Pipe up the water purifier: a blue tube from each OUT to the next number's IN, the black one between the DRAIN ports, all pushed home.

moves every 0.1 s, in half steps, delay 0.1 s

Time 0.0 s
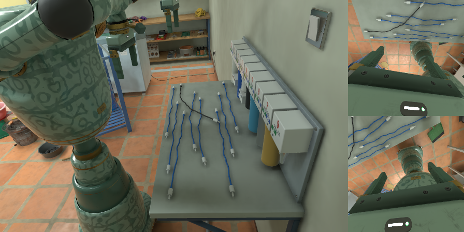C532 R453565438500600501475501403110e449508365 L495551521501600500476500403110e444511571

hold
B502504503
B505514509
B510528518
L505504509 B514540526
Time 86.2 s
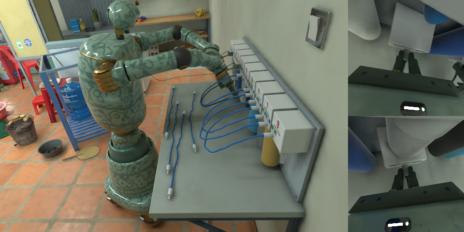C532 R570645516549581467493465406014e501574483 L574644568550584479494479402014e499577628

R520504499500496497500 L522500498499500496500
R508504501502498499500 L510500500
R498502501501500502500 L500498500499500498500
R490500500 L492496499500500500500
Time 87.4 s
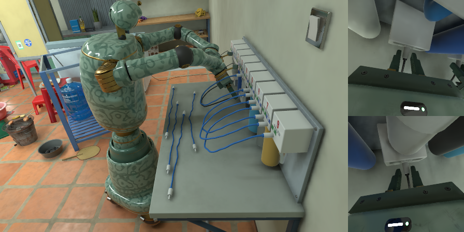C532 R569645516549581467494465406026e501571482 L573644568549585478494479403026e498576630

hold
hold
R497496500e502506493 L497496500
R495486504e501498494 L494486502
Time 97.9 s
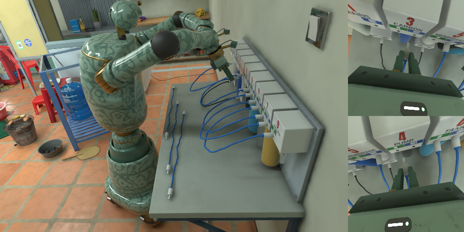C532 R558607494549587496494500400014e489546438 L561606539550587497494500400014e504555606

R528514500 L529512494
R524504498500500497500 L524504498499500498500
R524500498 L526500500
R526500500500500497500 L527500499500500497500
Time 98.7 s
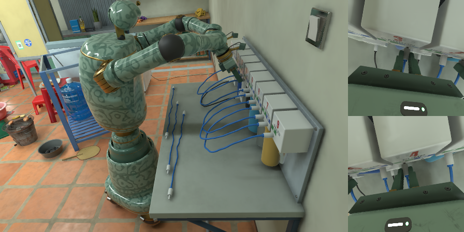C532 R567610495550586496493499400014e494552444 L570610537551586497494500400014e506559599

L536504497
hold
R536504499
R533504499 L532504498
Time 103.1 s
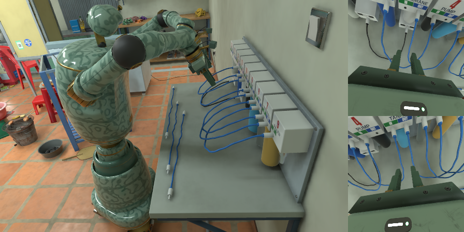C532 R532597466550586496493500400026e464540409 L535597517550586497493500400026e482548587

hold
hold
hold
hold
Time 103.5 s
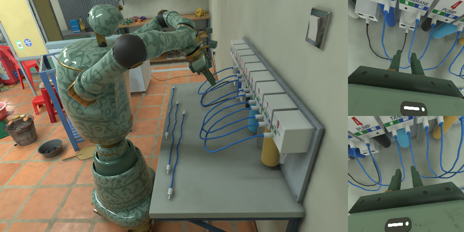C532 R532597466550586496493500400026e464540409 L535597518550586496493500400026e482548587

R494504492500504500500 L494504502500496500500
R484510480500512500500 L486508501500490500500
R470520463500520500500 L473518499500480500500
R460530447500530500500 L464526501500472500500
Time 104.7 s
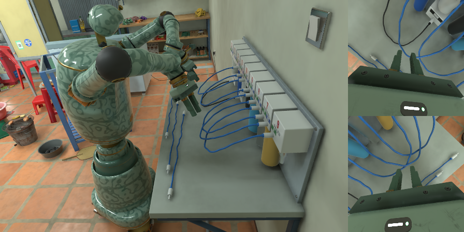C532 R510616436539586468437500422023e455544394 L516614518544586524548500412023e485549576

R453542433498538501500 L460540499500466500500
R454542434498538501500 L462540500500466500500
R454544434500538500500e478536464 L464544501501464502500
R456546433500538500500e476550458 L468544498501464502500
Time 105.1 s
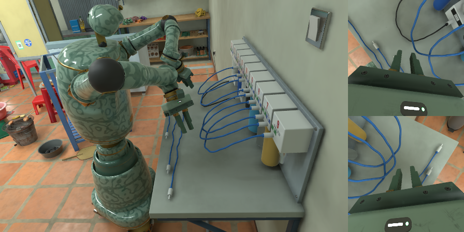C532 R501624423530587460420500440023e451549387 L509622518538586533566499425023e488553569

R457546432498538501500 L470546498500466500500
R460546432498540501500e472546466 L473548499500466500500e514550479
R463546435500538500500e469550466 L476552499500464500500e514552479
R463548435500538500500e466544468 L480554498500464500500
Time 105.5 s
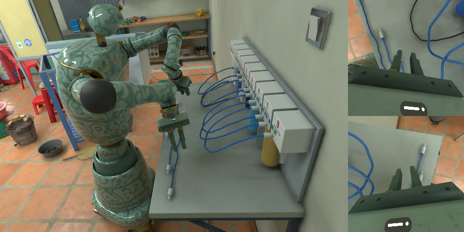C532 R491636406515587453405500469023e445559379 L502634518526587543585500448023e491561563

R464548434499538498500e466544471 L483552495500466500500
R464548434499538498500e466548474 L485554497500466500500e504530489
R466546440498536501500e468542480 L487552497500468500500e504550489
R470540444500534500500e473534486 L489546496500470500500
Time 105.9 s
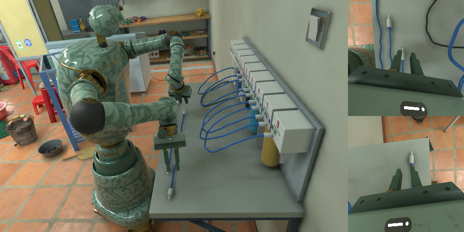C532 R484646392502587450400500497023e437569372 L499645517514587548596500472023e492571558

R477532459500524500500e474530487 L490538498500478500500
R487518474500514500500e484522493 L494522499499486498500
R493508488
L498504501500498500500
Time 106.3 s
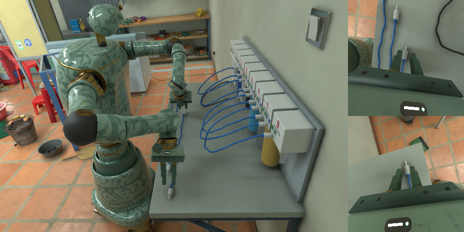C532 R480652384494587451401500512023e432575370 L498652516507586550599500486023e493580557

hold
hold
R498506501500502500500 L499506498
R501514502 L502514499
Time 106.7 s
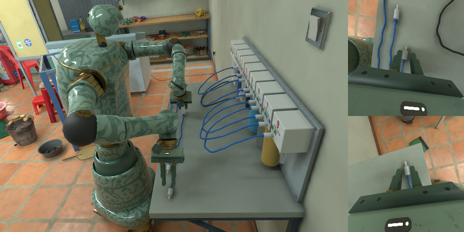C532 R480653384493587451401500513023e432576369 L497653516507586550599500487023e493580557

R501524502 L502526499
R501530502 L502530499
R500530500 L502530499
R500526500 L499526498
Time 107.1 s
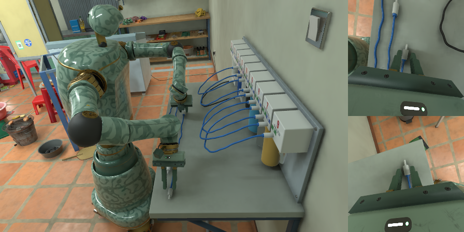C532 R480658384493587451401500514023e434577370 L498658516507586550599500487023e493584556

R498522501 L499522498
R498516501 L498518501
R498508501
L498502501
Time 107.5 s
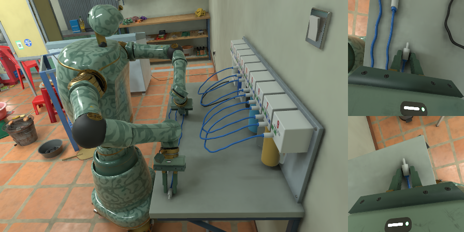C532 R480663384493587451401500514023e436579371 L498663516507586550599500487023e492587555

hold
R500500500500500500477 L500502500500500500477
hold
hold
hold
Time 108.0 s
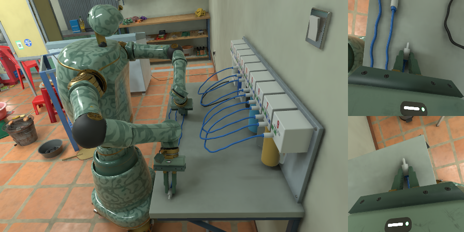C532 R480663384493587450401500514015e436579371 L498663516507586550599499487014e492587555

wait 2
R498486501 L497488500
R501470504500498500500 L497472500
R507444512500494500500 L500446503498504501500
R515424524500486500500 L500428510498512501500
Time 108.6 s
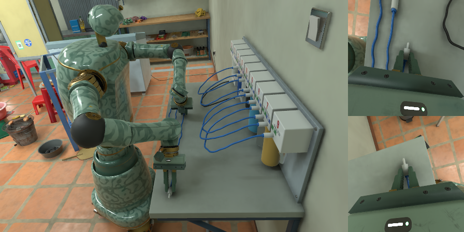C532 R480660384493587451401500513014e435578370 L498660516507586550599500487014e493585555

R526414538500476500500 L502422522500524500500
R536416548498466501500 L502428532502530499500
R540426553498464501500 L505438535500532500500e495446545
R544432554500462500500 L508442532501534502500e492452545
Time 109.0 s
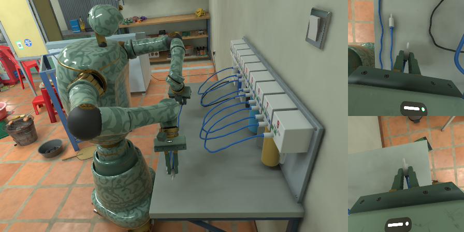C532 R485643392502587450400500496014e436571371 L498645520515587548596499471014e493572561

R545436559500462500500 L514444530501534502500
R548438562500462500500 L520444528500534500500
R550442565500462500500 L529444523500534500500
R555442568502462499500 L538442521500536500500
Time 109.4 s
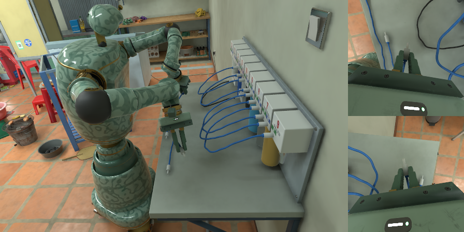C532 R495629404515586452405500469014e443563376 L501633526526587542586500448014e490562571

R555444571502462499500 L544442516500534500500
R558446574500462500500 L548442512500534500500
R560450577500462500500 L554444510500534500500
R563454580502462499500 L560446508500534500500
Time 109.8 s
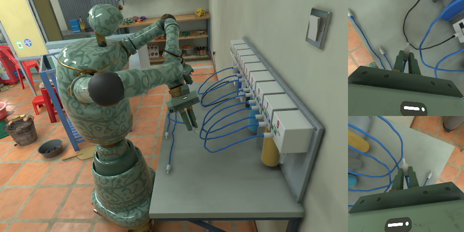C532 R505619418527586458416500446014e451555384 L509622529535587535571500430014e486552580

R564458582502462499500 L565450507500534500500
R566462581500462500500 L566454505499536498500
R567468580500462500500 L566462505499536498500
R568476581502460499500 L566468505499534498500
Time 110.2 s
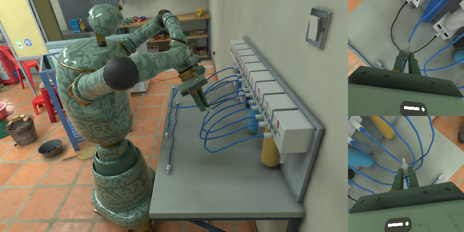C532 R521608437538587468437499423014e460550395 L524610531543587524548500412014e482548586

R570482580502460499500 L569478503502534499500
R571488579502462499500 L572484503502534499500
R574494582502462499500 L575490501499536498500
R573498580502462499500 L574494502499536498500
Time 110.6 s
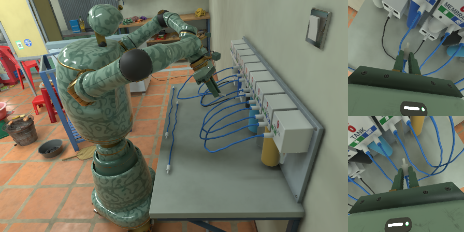C532 R536604454546587480461499408014e469550407 L539605532548587513525501403014e482549590

R570500574502464499500 L571498502499534498500
R561500566502468499500 L564498500499530498500
R546500547500476497500 L546498499500522500500
R530500530500484497500 L528500500500512500500
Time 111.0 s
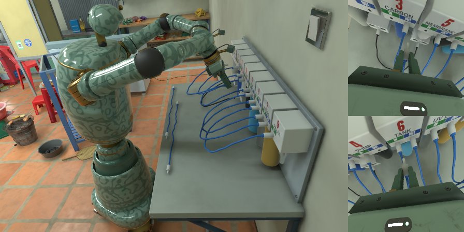C532 R549604469549587492484500401014e476554420 L553604533550587501503500400014e483554590

R513500513 L512498498499506498500
R504500502500498500500
R499500498
hold
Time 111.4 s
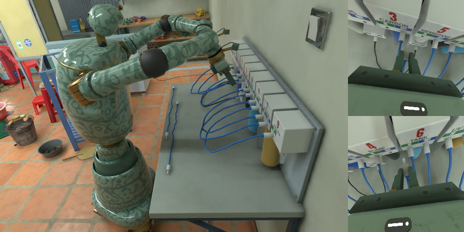C532 R555604475550587497494500400014e478556423 L558604533550586497494500400014e484555589

hold
R499498498
hold
R497498497
hold
R499498498
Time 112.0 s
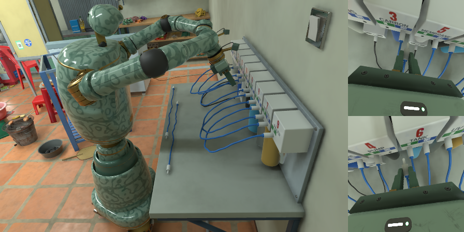C532 R555604475550587497494500400014e478555423 L558604533550586497494500400014e484555590

hold
hold
R502502512 L500502490
R505506525 L503506475
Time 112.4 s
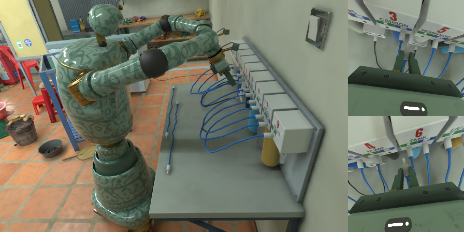C532 R555604474550587497494500400014e478555423 L558604532550586497494500400014e484555590

R511514542 L508512455
R519520552 L514518447
R525522537 L523522461
R530520514 L529522482
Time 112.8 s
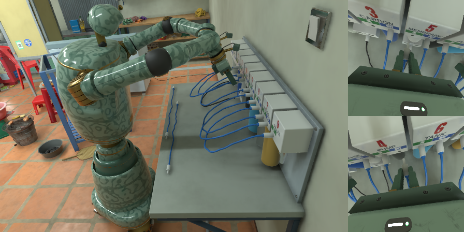C532 R557607482549587497494500400014e481558431 L560606524550587497494500400014e487557582

R530514502 L528512493
R526506500 L524504498
R523500500500500497500 L524500498
R527498499499500496500 L526500500500500497500
